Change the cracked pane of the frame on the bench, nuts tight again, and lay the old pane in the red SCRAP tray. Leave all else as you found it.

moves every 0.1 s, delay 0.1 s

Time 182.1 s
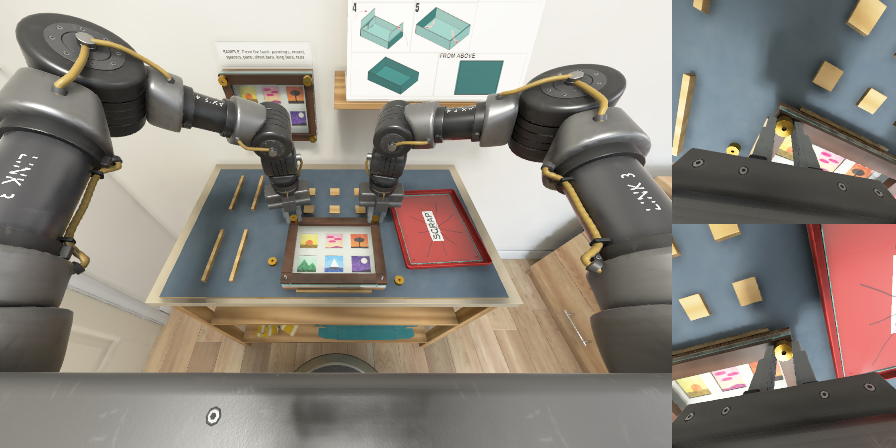C553 R528633356500600500599500487022e578541330 L467633356500600500599500513022e423530329 E500553

R500500500500564500500 L500500501500564500500
R500500500500564500500e500500500 L500500501500563500500e497502500
R500500500500564500500e501500500 L500500501500563500500e500501500
R500500500500564500500e499497500 L500500501500564500500e498505501
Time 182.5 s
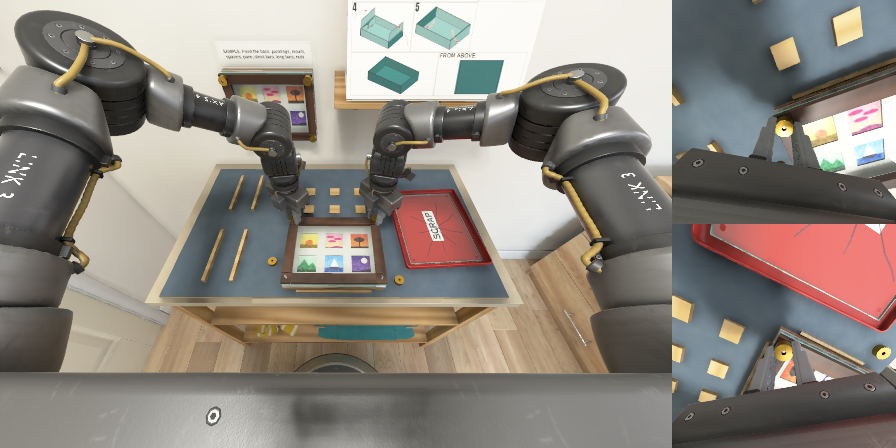C553 R528633356500600500547500412022e578540330 L467633356500600500569500428022e423530328 E500553

R500500500500564500500e499499500 L501500500500564500500
R500500500500563500500 L501500500500563500500e499501500
R500500500500564500500e500500500 L501500500500564500500
R500500500500564500500e500500500 L501500500500564500500e498501500
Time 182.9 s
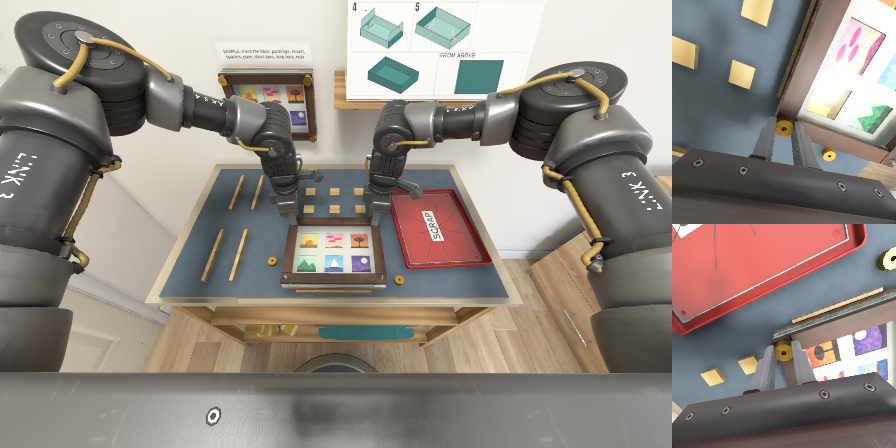C553 R528633356500600500466500406022e578541330 L467633356500600500492500400022e423529328 E500553

R500500500500564500500e499497500 L501500500500564500500
R500500500500563500500 L501500500500563500500
R500500500500559500500e503505500 L501500500500560500500
R500500499500540500500 L501500500500540500500
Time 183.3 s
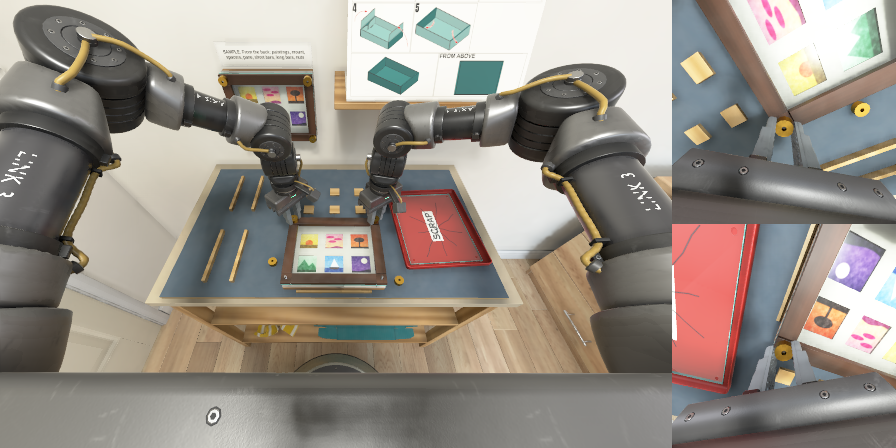C553 R528634356500600500408500461022e578542330 L467633356500600500421500438022e425527328 E500553

R500500499500519500500 L500500500500518500500
hold
hold
L500500499500500500500
